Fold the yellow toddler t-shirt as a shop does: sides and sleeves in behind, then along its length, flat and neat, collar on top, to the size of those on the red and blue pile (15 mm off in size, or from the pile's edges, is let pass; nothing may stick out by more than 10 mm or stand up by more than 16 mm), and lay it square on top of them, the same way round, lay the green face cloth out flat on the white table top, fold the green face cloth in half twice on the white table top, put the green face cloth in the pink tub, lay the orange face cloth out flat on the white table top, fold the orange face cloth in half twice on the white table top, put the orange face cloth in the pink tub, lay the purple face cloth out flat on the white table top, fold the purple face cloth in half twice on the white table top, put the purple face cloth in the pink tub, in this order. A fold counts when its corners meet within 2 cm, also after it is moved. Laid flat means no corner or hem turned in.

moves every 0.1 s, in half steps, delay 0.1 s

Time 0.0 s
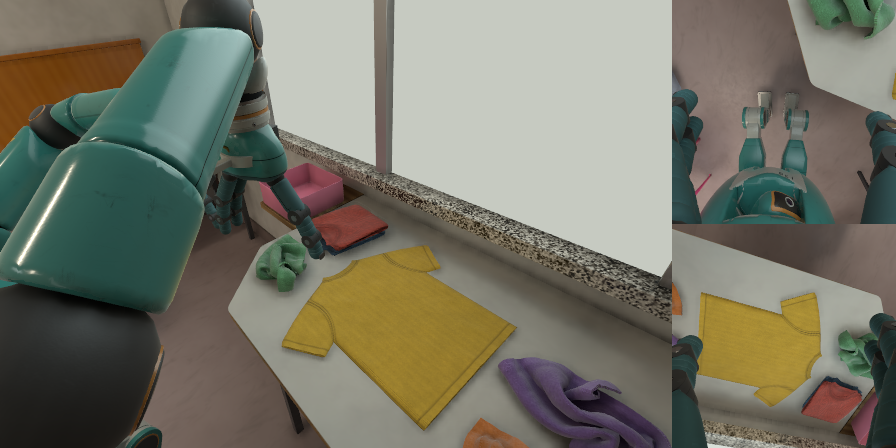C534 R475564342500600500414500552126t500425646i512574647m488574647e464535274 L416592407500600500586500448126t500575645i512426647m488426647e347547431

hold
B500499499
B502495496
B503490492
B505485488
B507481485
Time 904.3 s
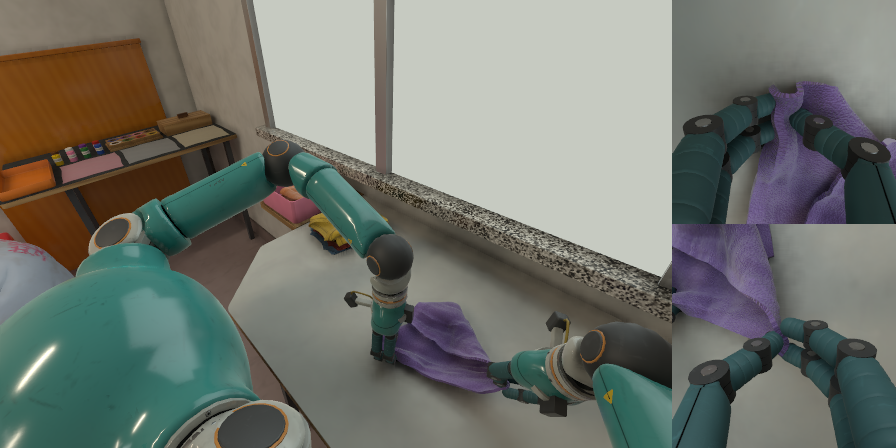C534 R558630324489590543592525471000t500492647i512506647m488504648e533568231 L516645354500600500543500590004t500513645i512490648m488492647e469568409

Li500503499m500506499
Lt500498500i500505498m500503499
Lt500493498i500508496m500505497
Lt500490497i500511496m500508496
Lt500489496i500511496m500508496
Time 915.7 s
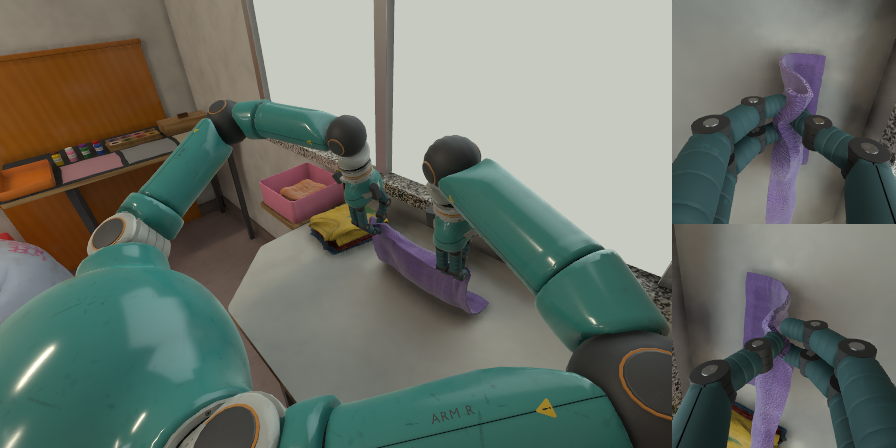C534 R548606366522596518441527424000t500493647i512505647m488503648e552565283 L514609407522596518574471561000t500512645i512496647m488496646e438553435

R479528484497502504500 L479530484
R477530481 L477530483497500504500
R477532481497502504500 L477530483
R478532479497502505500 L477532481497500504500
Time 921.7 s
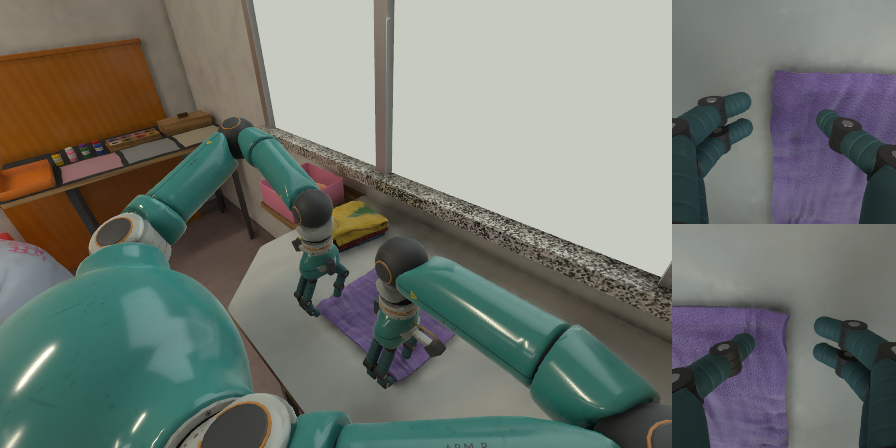C534 R517636340500600500427499432045t500468645i512531646m488531646e553573274 L484637382500600500577500564050t500534645i512467647m488467646e439563439

R502490511500504500500 L508490500t500498500i500503500m500502500
R504492511500504500500t500499500i500500501m500500501 L508490500i500502500
R504492509500504500500i500499500m500499500 L508492502t500497500i500503500m500503500
R503494507500504500500 L508494502t500500501i500501500m500501500
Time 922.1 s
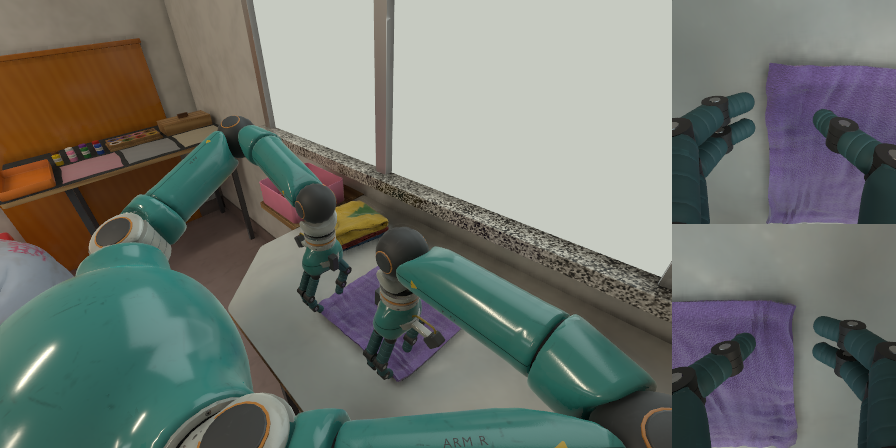C534 R517634342499600500424499435045t500469646i512531647m488531647e553572276 L486635382500600500577500564045t500532645i512470647m488469647e440562438

hold
R500500502 Lt500501500
hold
hold
R498518502i500499500m500499500 L495518503t500499500i500501500m500501500
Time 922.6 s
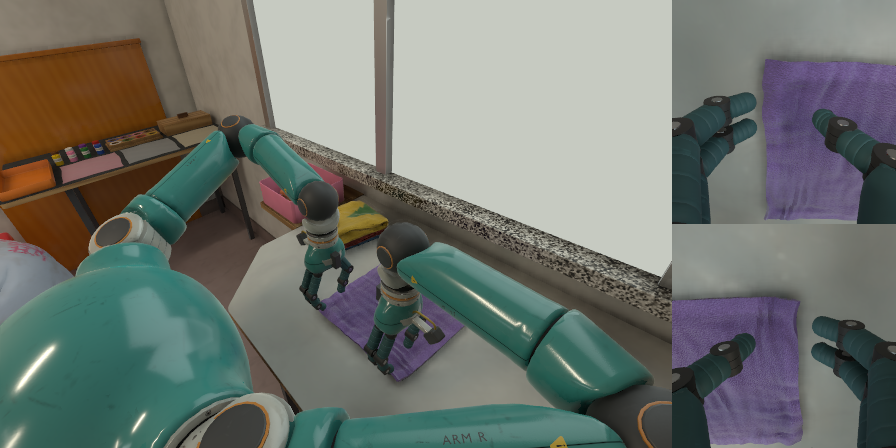C534 R518633343499600500423499436044t500469645i512530647m488530647e554572277 L487634382500600500577500564044t500531646i512471647m488471647e440562438

R497538504t500503499i500496499m500497499 L491538504t500499500m500501500e499512506
R497546504t500502501i500498500m500498500 L491544502t500496499i500503499m500503499
R500542502t500503500i500497500m500497500 L496540501t500499500i500501500m500501500
R500532500t500501500i500501500m500500501e501508504 L498532500t500496500i500503500m500503500
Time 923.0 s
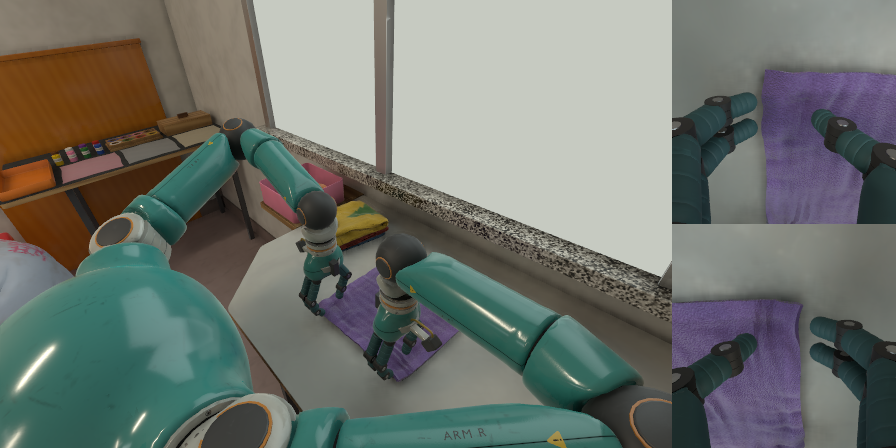C534 R517640344499600500423499436041t500470645i512528646m488528646e554575279 L486640383500600500577500564041t500530645i512472647m488472646e440564439

R500522500i500501500m500501500 L500524500t500500501i500499500m500500501
R500512502i500501500m500501500 L500512500
Li500499500m500499500
R500500500t500500501 Lt500502500
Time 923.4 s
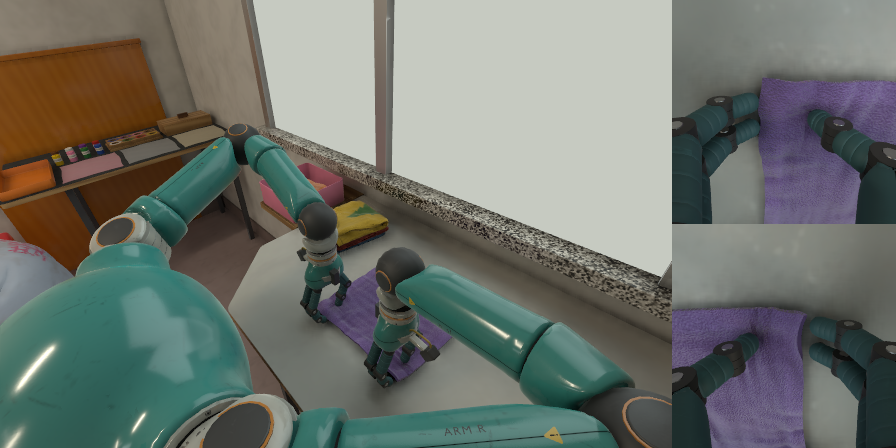C534 R517645344499600500423499436040t500471645i512528647m488528647e555577279 L485645383500600500577500564038t500528645i512472646m488473647e441567439

Rt500499501
Rt500502501i500498500m500498500 Lt500499500i500503500m500503500
R502502500t500503499i500497499m500496499 L502504502t500497500i500502500
R504502503t500504500i500497500m500496500 L504504503t500498500i500503500
R505502503m500498500 L504504503i500501500
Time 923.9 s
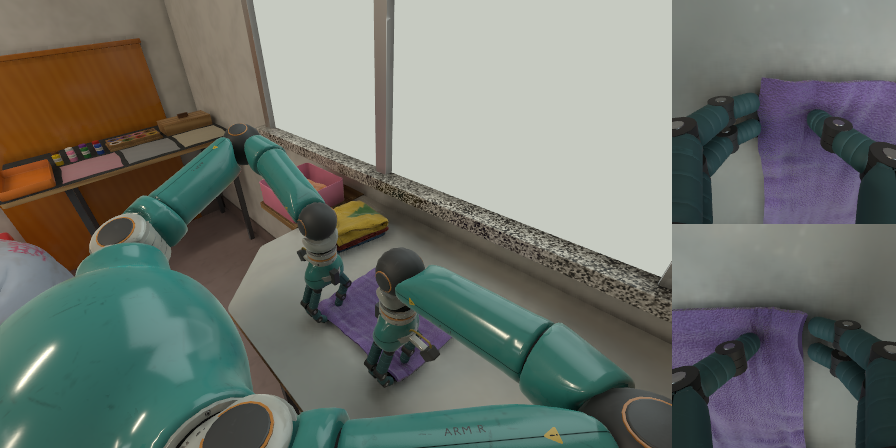C534 R517645344500600500423500436036t500473645i512526646m488526646e555577279 L486645383501600500577500564035t500526645i512474646m488475647e441567439

R505500505t500506499i500496499m500496499 L504504503t500496499i500504499m500504499
R505500505t500509497i500493498m500493498 L503502505t500492498i500507498m500507498
Rt500510497i500492498m500492498 L505502505t500492498i500507498m500508498
R504500503 L504502503t500493499i500506499
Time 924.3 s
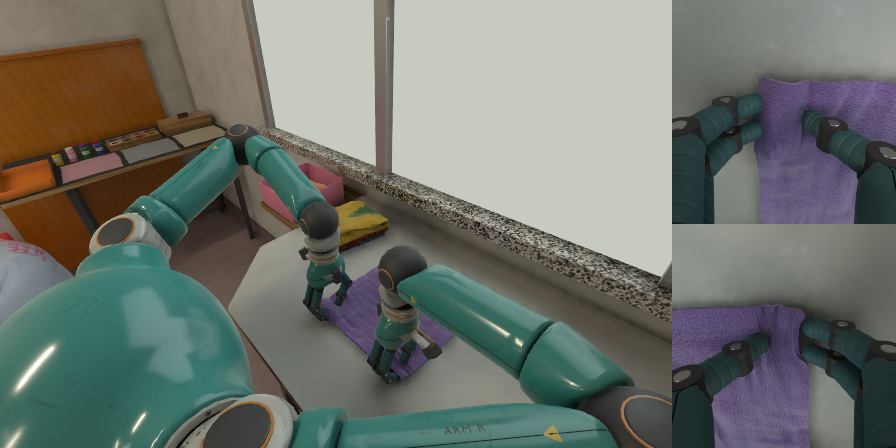C534 R518645345499600500423499436024t500480644i512521645m488521645e555577280 L487645384500600500577500564025t500521643i512479645m488479645e441568439

R505500503t500505499i500495499m500495499 L504502503i500504500m500505500
R505500503t500504500i500496500m500496500 L504500503t500496500i500504500m500504500
R505500503t500503500i500496500 L504500503t500496500i500504500m500504500
R505500505t500503500i500497500m500497500 L505500503t500496500i500504500m500504500
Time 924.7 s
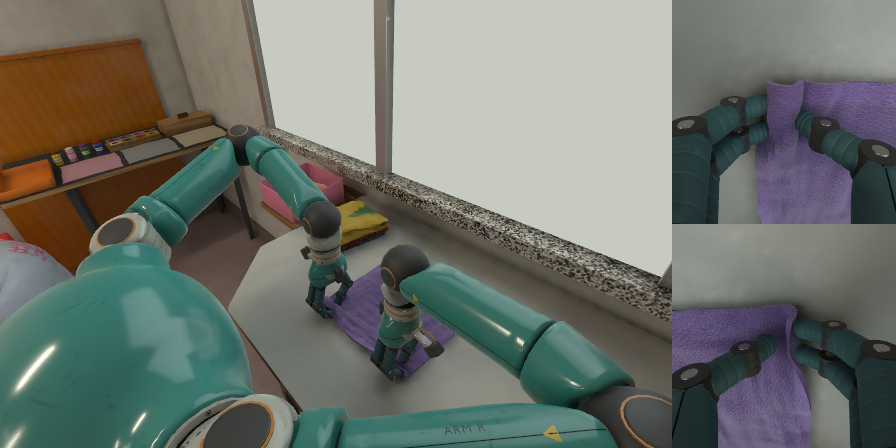C534 R519645346499600500423499436012t500487643i512515644m488515645e555577280 L487646384500600500577500564013t500515643i512484645m488485645e441568439

Rt500503500i500496500m500496500 L505502503t500496499i500504499m500504499
R504500503t500503500 L504502503t500496499i500504499m500504499
R504500503t500503499i500496499m500496499 L502500502i500504500m500505499
Rt500504499i500496499m500496499 L502500502i500503500
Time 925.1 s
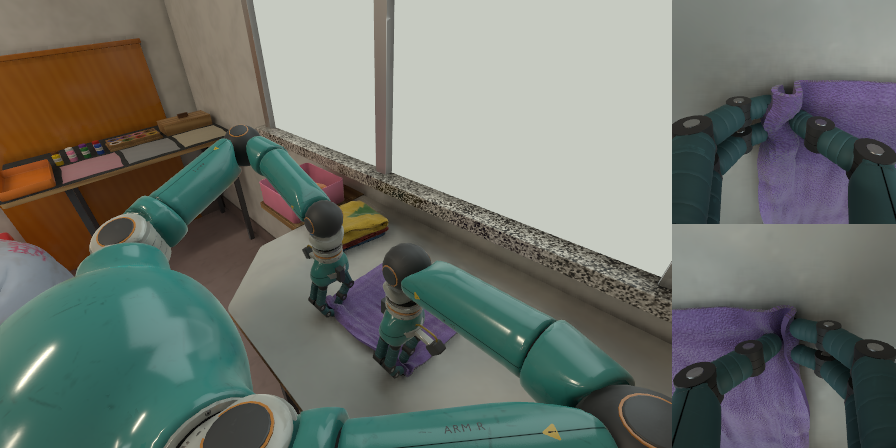C534 R520645347499600500423499436006t500490643i512512645m488512645e555577280 L488646385500600500577500564007t500511642i512488644m488486645e441568439

R502502500m500496499 Lt500497500
Li500503499
Ri500497500 Lt500496499m500506498
Rt500503500
Ri500496499m500497499 Li500503499
Rm500496499 Lt500496499
Rt500503499i500495499
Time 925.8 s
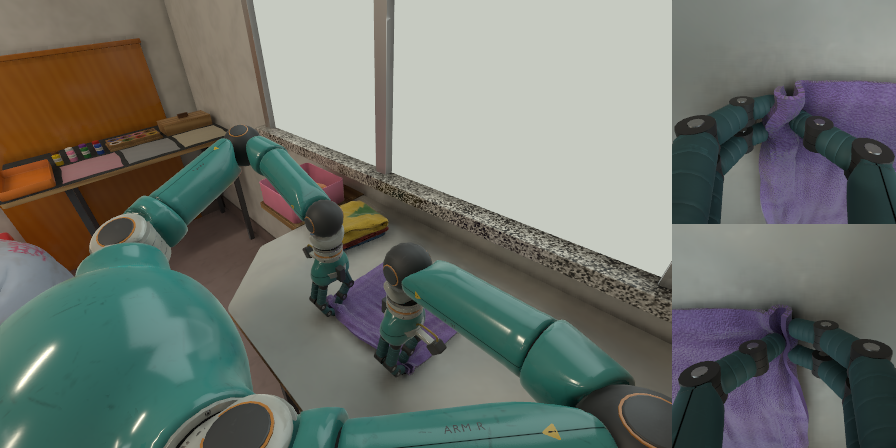C534 R520645347499600500423499436001t500492643i512511645m488510645e555577280 L488646385500600500577500564006t500511643i512489645m488487646e441568440

Rm500496499
Rt500504499m500496499
Rm500495499 Lt500495498
Ri500495498
R500502500 L500500500
R502494500t500504498i500494498 L500494500
R502486500 L502486502
R504482503 L504480503
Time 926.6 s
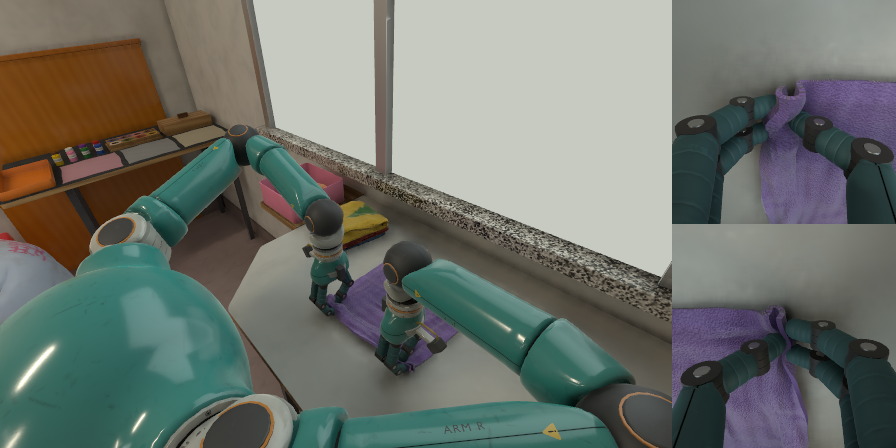C534 R521644347499600500423499436000t500493643i512508645m488508645e555577280 L488645385500600500577500564006t500511643i512489645m488487646e441568439

R503478505m500496499 L505476503
R505476505t500504499 L505474505
R507474505 L507474507
R509474508t500505498 L509474508
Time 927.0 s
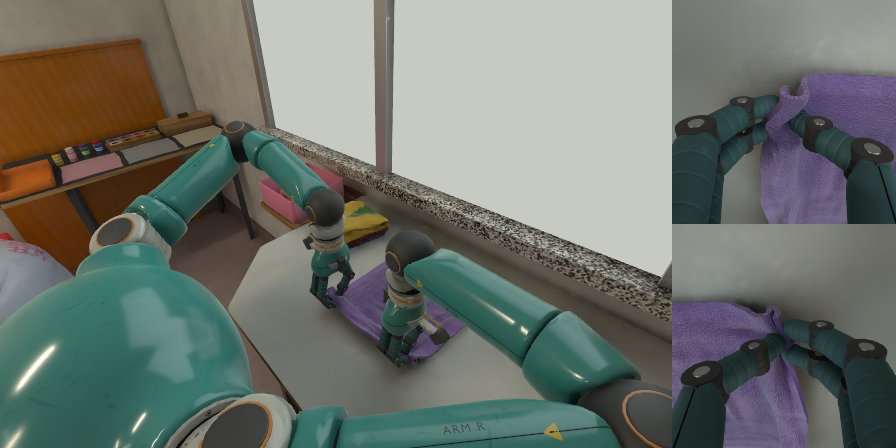C534 R522639348499600500423499436000t500493643i512508645m488508645e554575280 L489639386500600500577500564005t500511643i512489645m488487646e440566439

R511474508i500496499m500495498 L510474510
R512474511t500505498 L514474513
R516472513 L515472515e495484497
R517474516 L517474518
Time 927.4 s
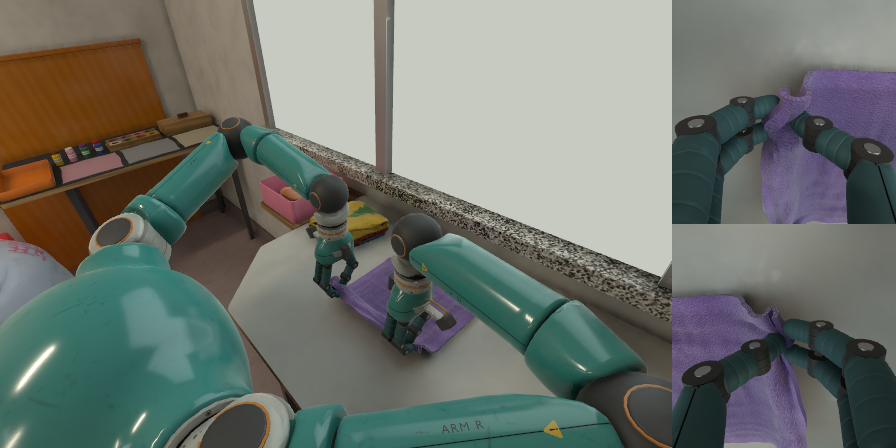C534 R524633350499600500423499436000t500493643i512508645m488507645e554573281 L492634389500600499577500564005t500511643i512490645m488487646e439564439

R519476516i500495498 L521476518
R519482516 L523482519
R521486518t500505498 L522484521
R523488519 L522488521
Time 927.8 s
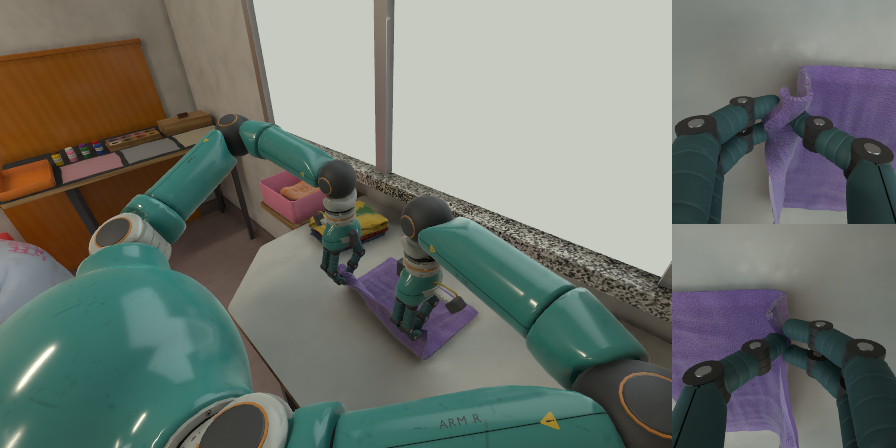C534 R528628353499600499423499436000t500493643i512507645m488506645e554572283 L496629393500600500577500564005t500511643i512490645m488487646e439561439

R524488521e498490512 L524490521
R524492521 L526492524
R524494521 L526494524
R525500519 L524500521
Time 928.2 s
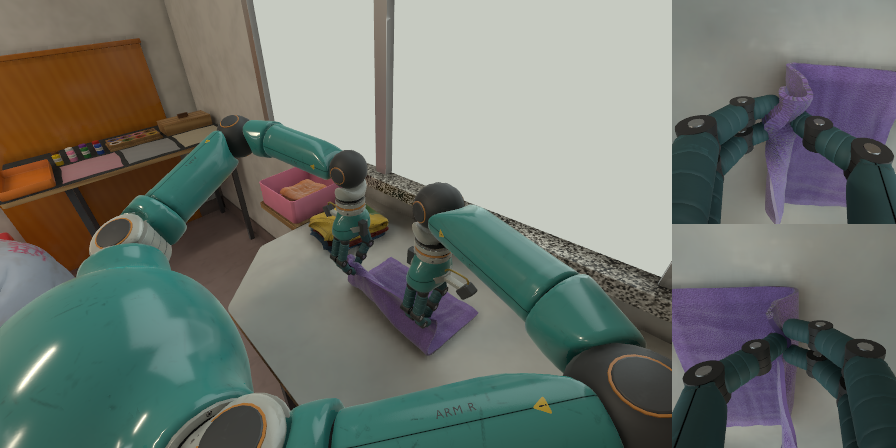C534 R533626358499600499423499436000t500494644i512507645m488506645e553571285 L502627398500600499577501564005t500511643i512490645m488487646e440562438

R525504519 L524504521
R525512519 L522510521
R523516519 L521516518
R519518516 L519518516
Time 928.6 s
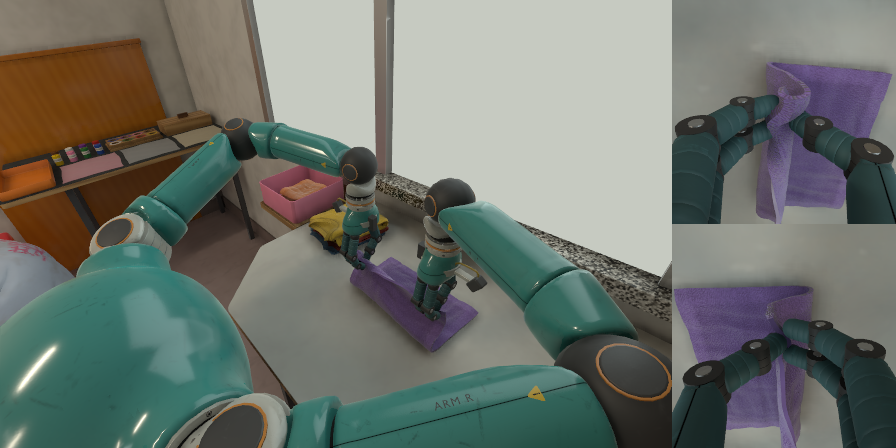C534 R539628362499600499423499436000t500494644i512507645m488506645e554572289 L507628403500600500577501564005t500511643i512490645m488487646e441564438

R518516514 L517516516
R516516513 L516516513e507504497
R512516511 L514516511
R511516508 L513516509500500498500
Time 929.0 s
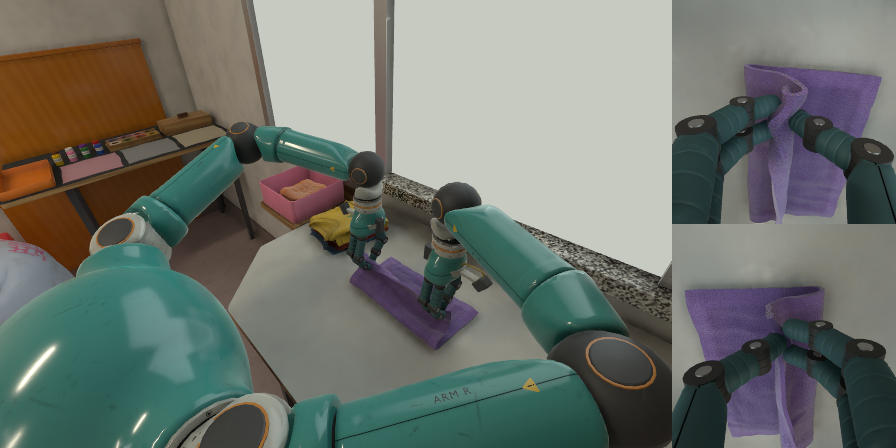C534 R542631365500600499423499436000t500494644i512507645m488506645e554574291 L510632406500600500577500564005t500511643i512490645m488487646e444566437

R509516506 L509516508
R505508505
R502502502 L502502500
hold
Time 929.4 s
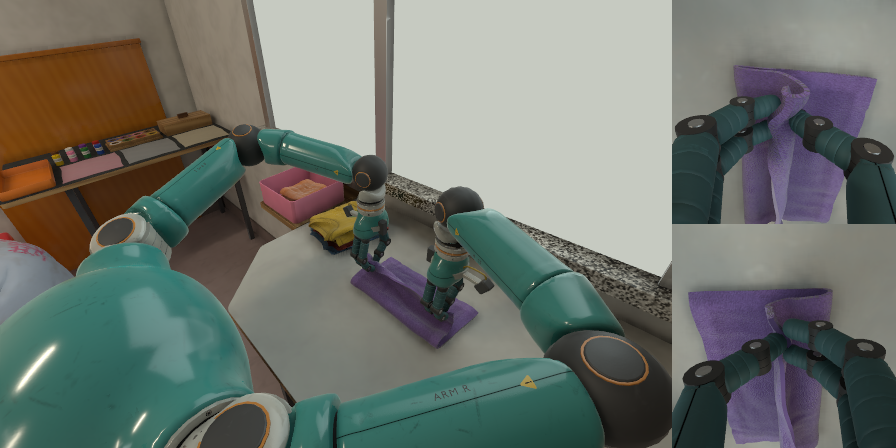C534 R544634367500600499423499436000t500494644i512507645m488506645e554575292 L512634407500600500577500564005t500511643i512490645m488487646e444567437

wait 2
R504502503 L504502503
R509504506 L507502507
R513506509 L511504508
R512506511 L513506509
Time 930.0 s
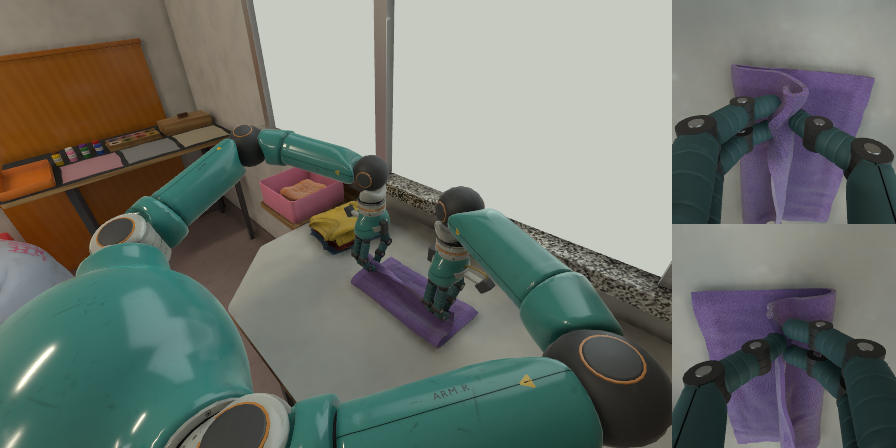C534 R545634367500600499423499436000t500494644i512507645m488506645e554576293 L513634408500600500577500564005t500511643i512490645m488487646e445568437

R514508511 L514508511
R514508511 L514510511
R514510511 L514512511
R512512511 L512512511
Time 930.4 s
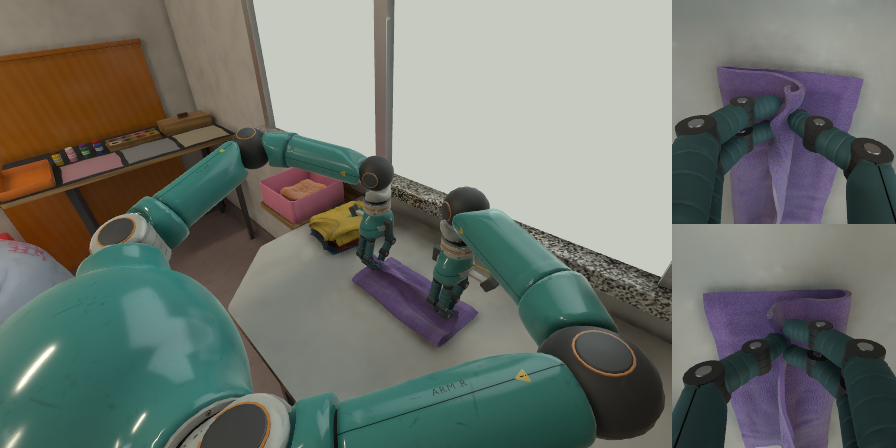C534 R548636370499600499423499436000t500494644i512507645m488506645e554577295 L516636410500600500577500564005t500511643i512490645m488487646e447569436

R513514509 L513512509
R513514509 L513514509
R511516508 L511514506
R509516508 L509514506
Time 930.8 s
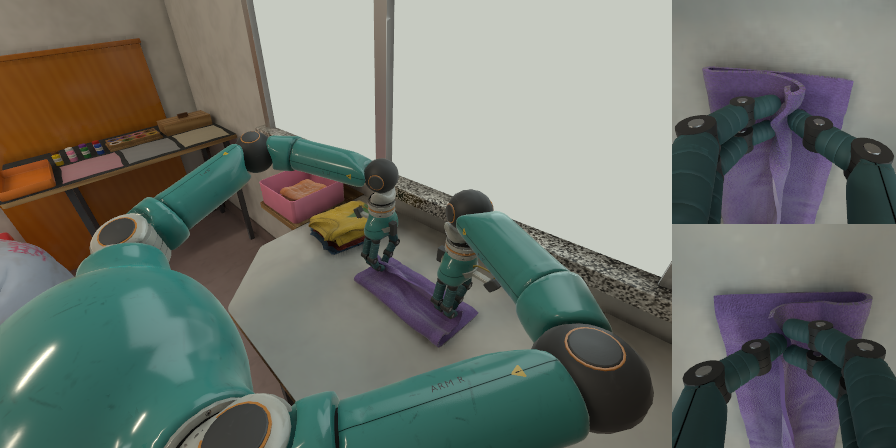C534 R551638372500600499423499436000t500494644i512507645m488506645e554579297 L518639412500600500577500564005t500511643i512490645m488487646e448571435

R507514505 L507512505
R505510503 L505510505
L504506503
hold
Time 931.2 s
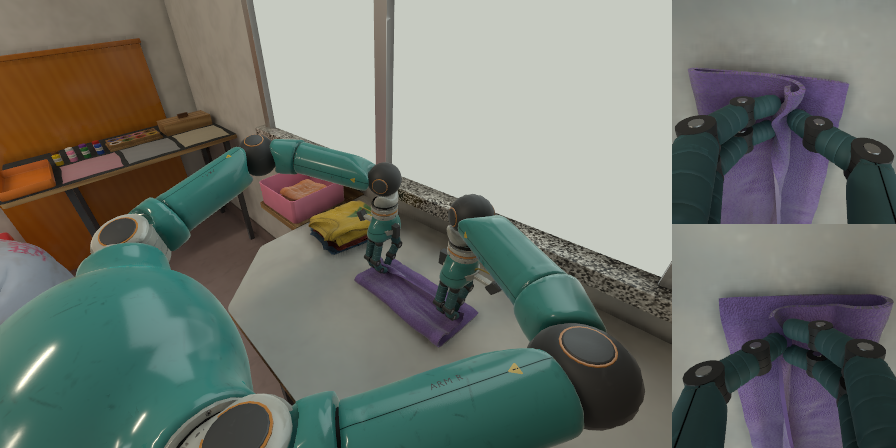C534 R552642373500600499423499436000t500494644i512507645m488506645e554580298 L520642413500600500577500564005t500511643i512490645m488487646e450573435

R500500500
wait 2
R504500503
R505498505
R507496505
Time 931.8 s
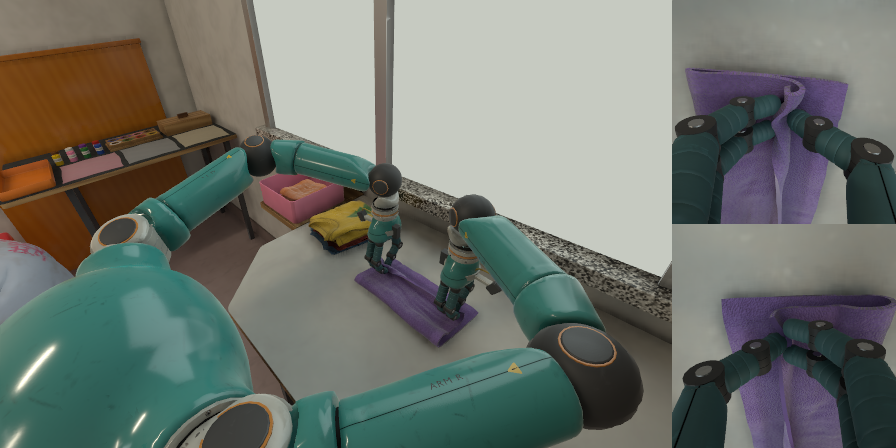C534 R553642373500600499423499436000t500494644i512507645m488506645e554580299 L520642413500600500577500564005t500511643i512490645m488487646e450573435

R509496508
R511498508
R511500508
R511502508
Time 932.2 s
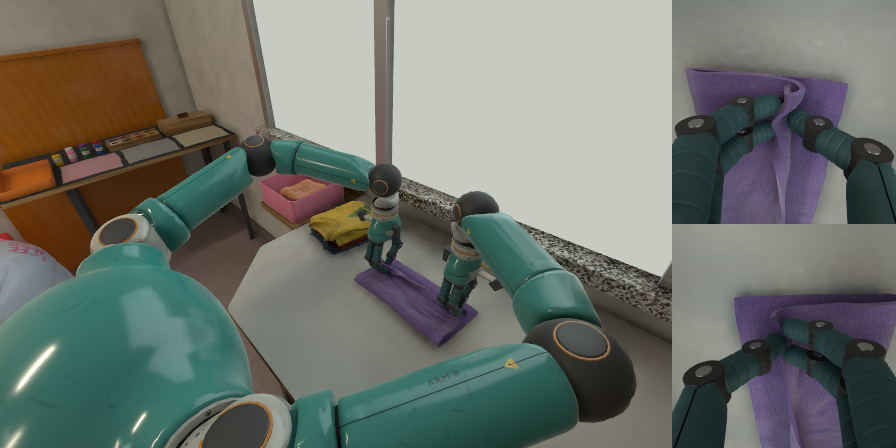C534 R555641375500600499423499436000t500494644i512507645m488506645e553580300 L520642413500600500577500564005t500511643i512490645m488487646e450573435

R509504508
R507504507
R507504505
hold
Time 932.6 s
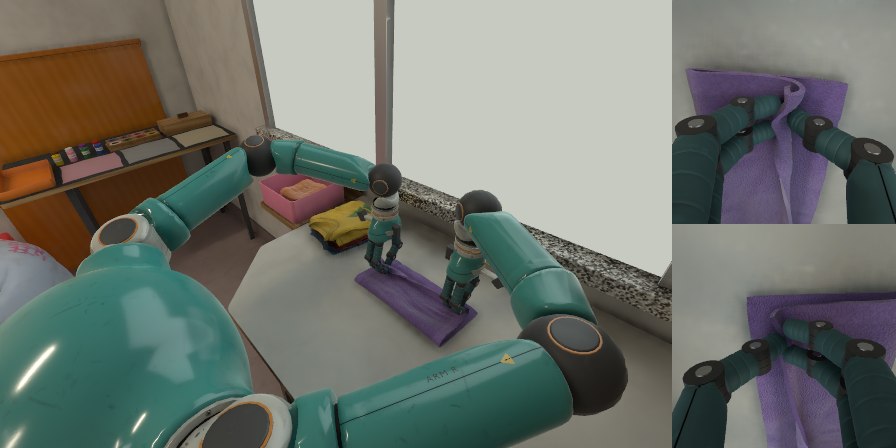C534 R556642377500600499423499436000t500494644i512507645m488506645e553581302 L520642413500600500577500564005t500511643i512490645m488487646e450573435

hold
R500500500
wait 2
R502500502
R504500503
R507500504 L500502500
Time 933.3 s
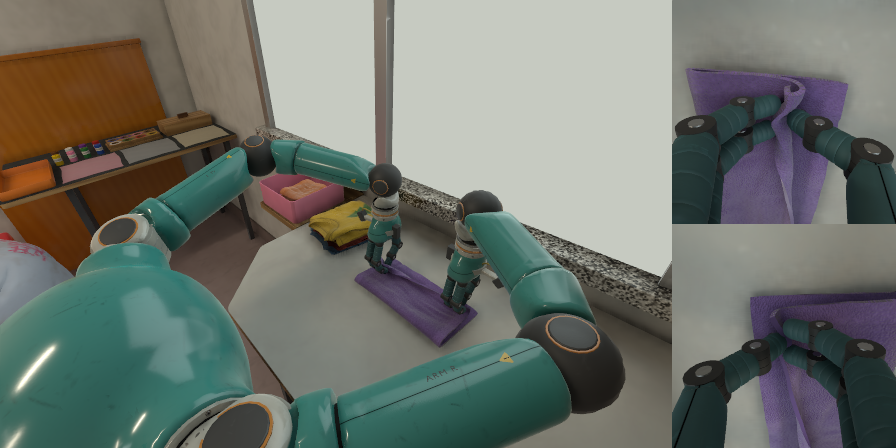C534 R557642377500600499423499436000t500494644i512507645m488506645e553581302 L520642413500600500577500564005t500511643i512490645m488487646e450573435

R507502504
R505502503
R505502503t500505498 Lt500496499
R505500503t500502499i500498499m500498499 L502500502t500498500i500501500m500504499
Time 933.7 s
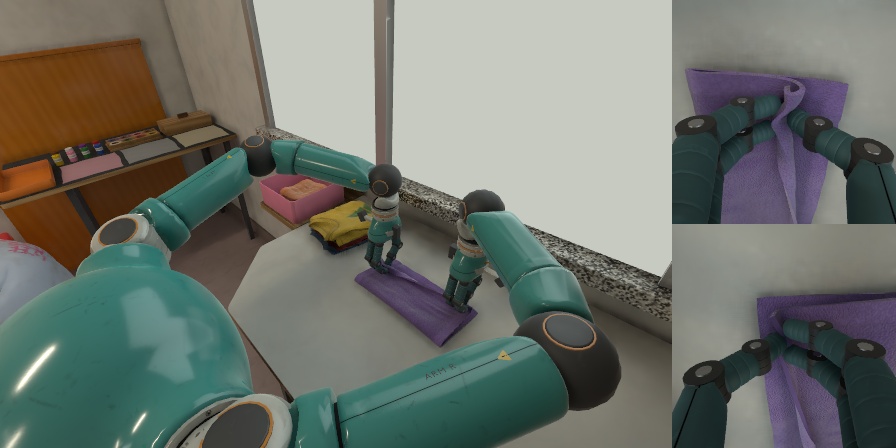C534 R558642378500600499423499436000t500494644i512507645m488506645e553582303 L520642413500600500577500564005t500511643i512490645m488487646e450573435

R505500503t500496501i500503501m500504501 L504500503t500505501i500495501m500498500
R504500503t500491502i500507502m500508502 L504500503t500508502i500492502m500494501
R504500503 L505500505t500508501i500492502
R504500503t500491501i500507501m500508501 L505500505t500509501i500492501m500492501
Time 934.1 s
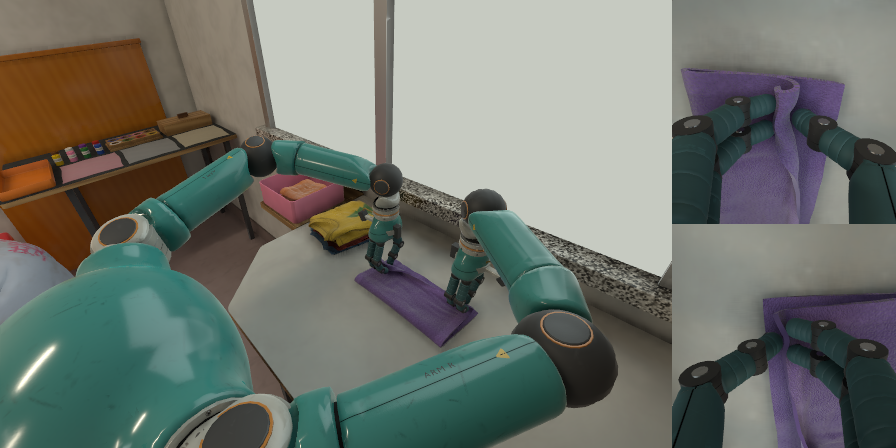C534 R559642379500600499423499436006t500488645i512511646m488511646e553582304 L521642414500600500577500564015t500517645i512485646m488484646e450574435

R503500505t500496500i500504500m500504500 L505500503t500505500i500495500m500496500
R503500505t500495500i500505500m500505500 L505500503t500506500i500494500m500494500
R504500503 L505500503
R505500503t500495500i500505500m500505500 L505500505t500506500i500494500m500494500
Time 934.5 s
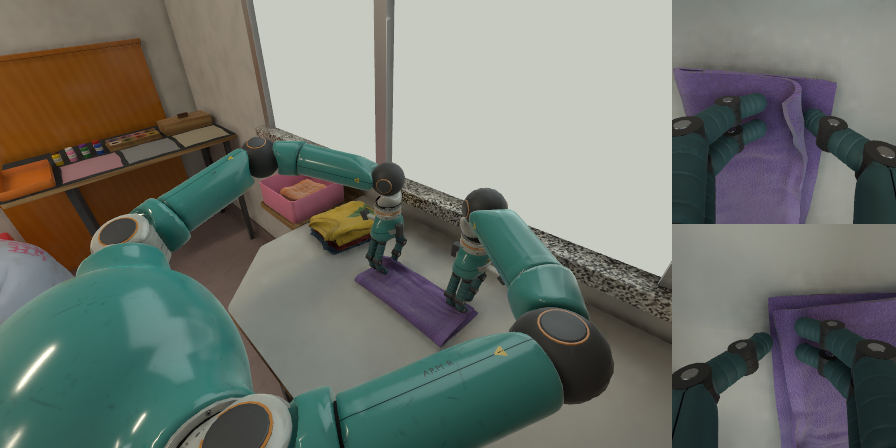C534 R560642379500600499423499436019t500482645i512517647m488517647e552582305 L522642415500600500577500564029t500524645i512478646m488478646e451574434

R505500503 L505500505t500504500
R504500503t500495500i500505500m500505500 L505500505t500505500i500494500m500494500
R504500503 L505500503
R504500503t500495500i500505500m500505500 L505500503t500506500i500494500m500494500
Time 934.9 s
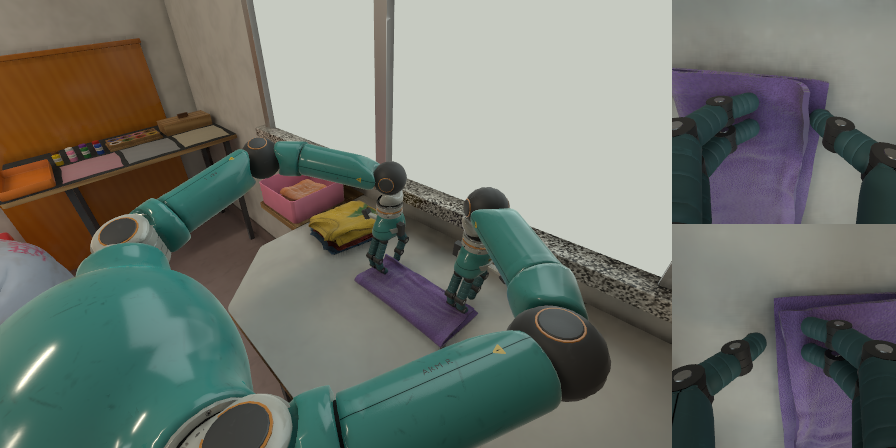C534 R561642380500600499423499436029t500477645i512522647m488522647e552582306 L523642416500600500577500564041t500530645i512472647m488472646e451574434

R503500505 L505500503t500504500i500496500m500496500
R505500505t500495500i500505500m500505500 L504500503t500506500i500494500m500494500
R505500503 L504500503t500504500i500496500m500496500
R504500503t500496500i500505500m500505500 L505500505t500506500i500494500m500494500
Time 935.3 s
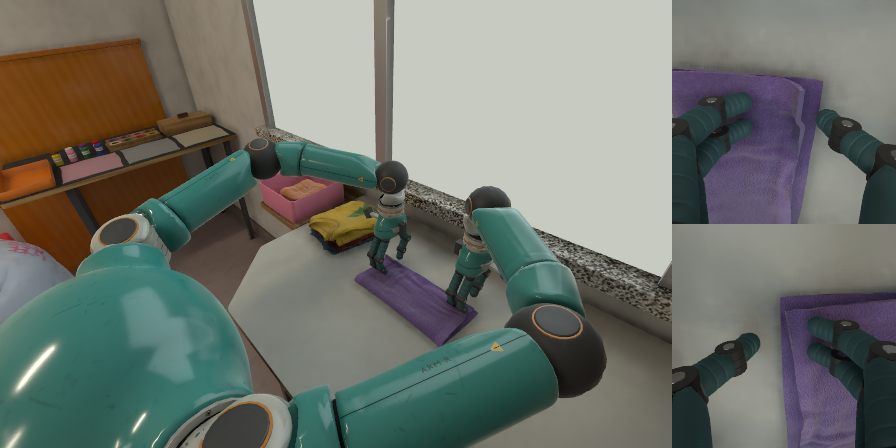C534 R562642381500600499423499436038t500471645i512527647m488527647e552582307 L524642417500600500577500564052t500535645i512466647m488466646e452575433

R504500503t500497500 L505500503
L504500503
hold
hold
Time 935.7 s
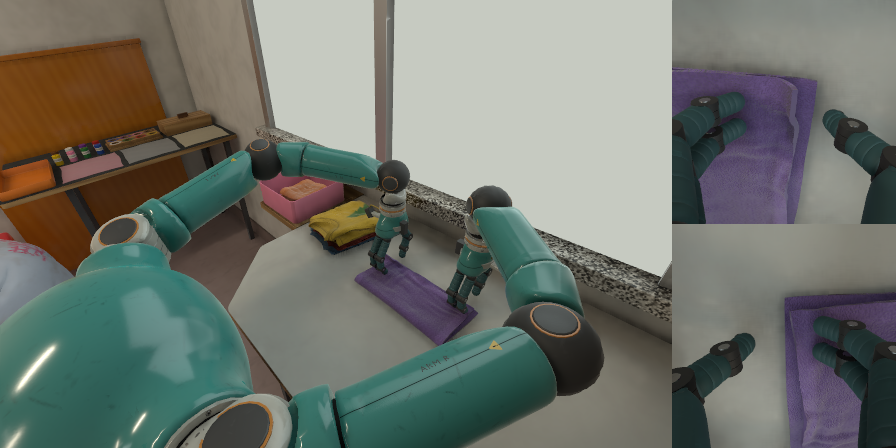C534 R563642381500600499423499436046t500468645i512531647m488531647e552582307 L525642417500600500577500564061t500540645i512461646m488461646e453575433

hold
L502500502t500499500i500501500m500501500
L505500505i500501500m500501500
L507500505t500496500i500503500m500503500
L507498507i500503500m500503500
L509498508
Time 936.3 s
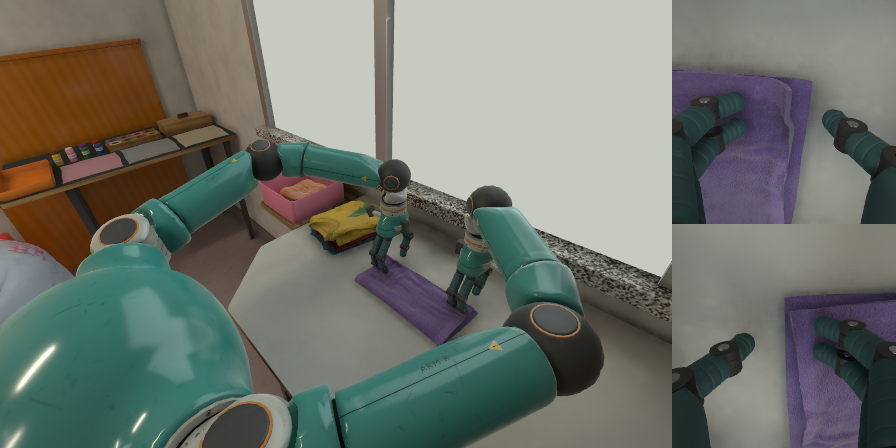C534 R563642381500600499423499436046t500468645i512531647m488531647e552582307 L526642418500600500577500564059t500539645i512462647m488462646e453575432

L509500508t500497500i500503500m500503500
L510500510i500502500m500502500
L510500510t500494499i500505499m500505499
L510500510t500499500i500501500m500501500
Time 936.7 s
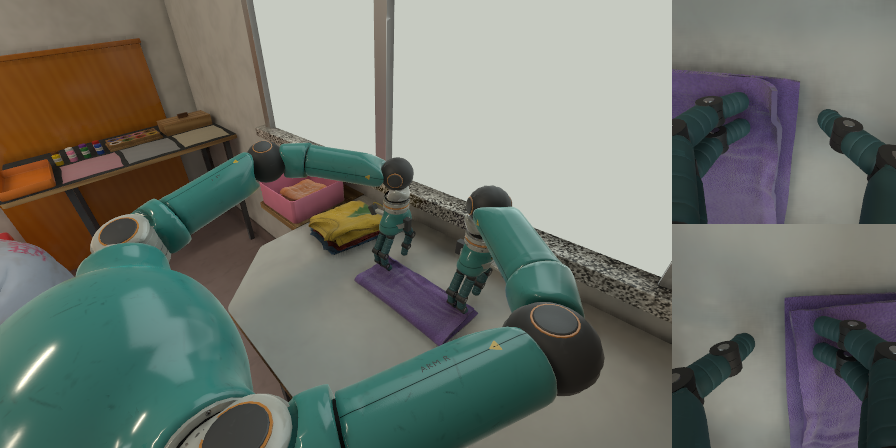C534 R563642381500600499423499436046t500468645i512531647m488531647e552582307 L528642420500600500577500564053t500535645i512465647m488465647e455576431

L510500510t500496500i500503500m500503500
L508500510t500499501m500502501
L509500508t500497500m500502500
L509500508i500503500m500503500
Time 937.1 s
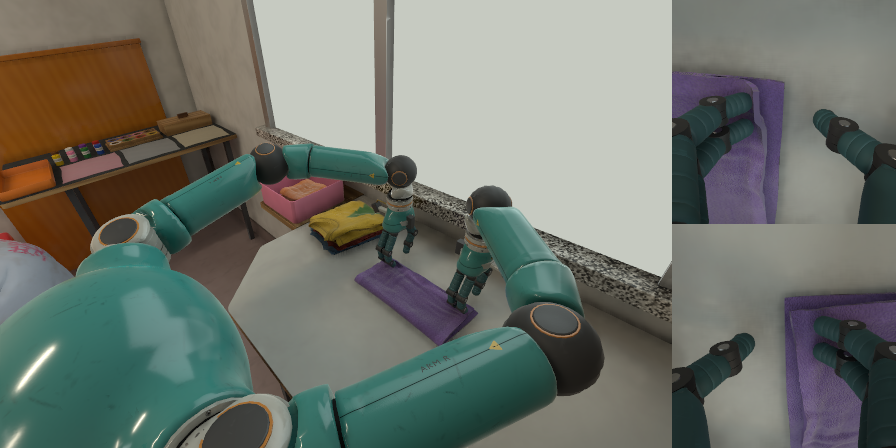C534 R563642381500600499423499436046t500468645i512531647m488531647e552582307 L530642423500600500577500564046t500531645i512468646m488468646e456577430

L509500508t500497500
L507500507t500499500i500503500m500503500
L505500505t500497500
L504502503t500501500m500501500
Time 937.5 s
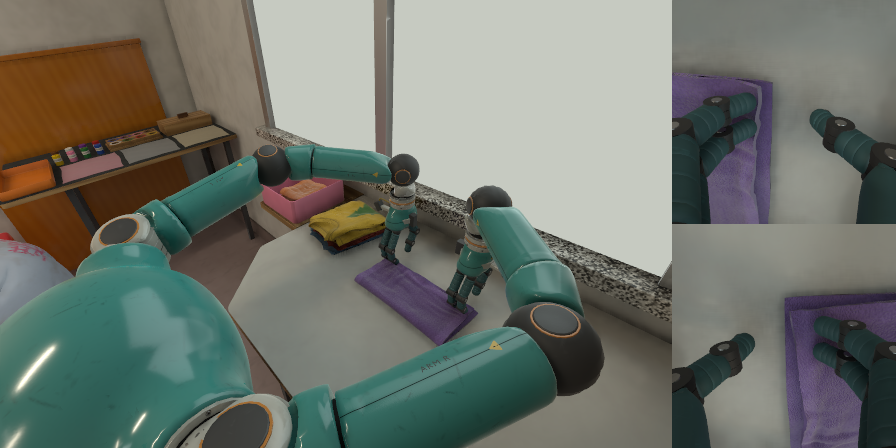C534 R563642381500600499423499436046t500468645i512531647m488531647e552582307 L532642424500600500577500564041t500529645i512471646m488471646e457577429

L502506502t500501500
L502506500t500501500
L502506500
hold
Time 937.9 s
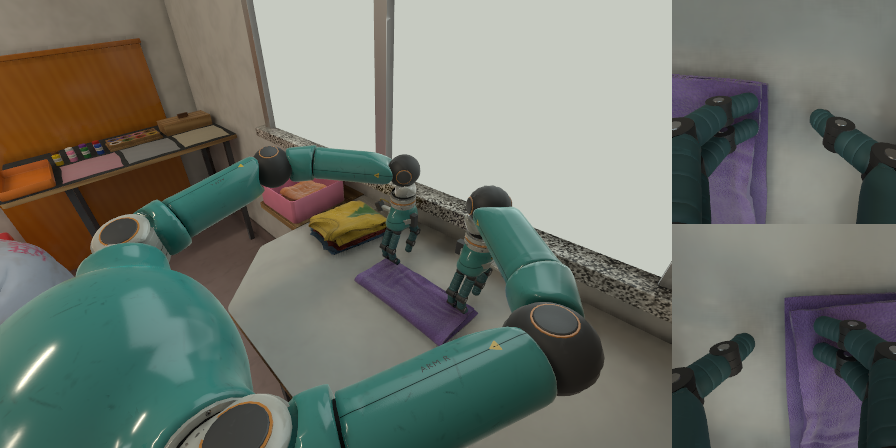C534 R563642381500600499423499436046t500468645i512531647m488531647e552582307 L532643425500600500577500564040t500529645i512472646m488472646e458578428

hold
hold
L500498500
L500492500
L500486500
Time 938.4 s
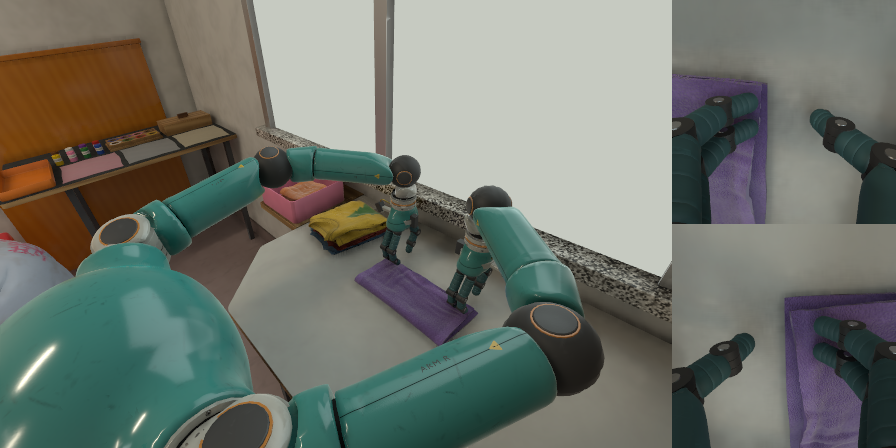C534 R563642381500600499423499436046t500468645i512531647m488531647e552582307 L532643425500600500577500564040t500529645i512472646m488472646e458578428

L500482500
L500480500
L500478500
L500478500
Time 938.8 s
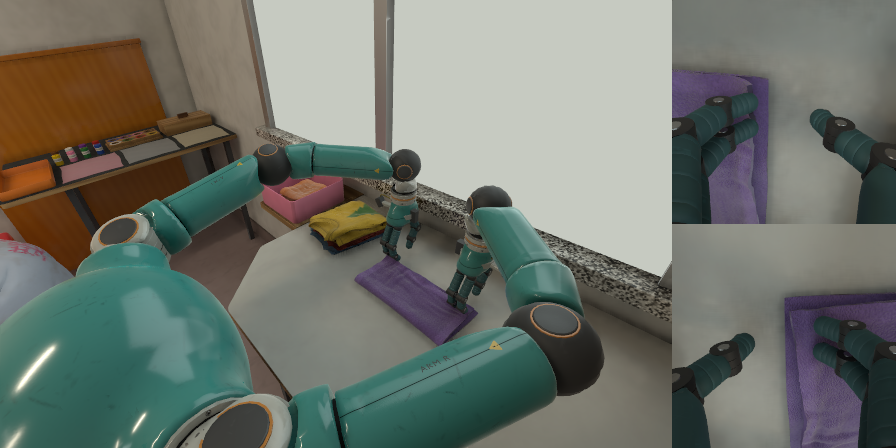C534 R563642381500600499423499436046t500468645i512531647m488531647e552582307 L532639425500600500577500564040t500529645i512472646m488472646e458576428

L500480500
L500484500
hold
hold
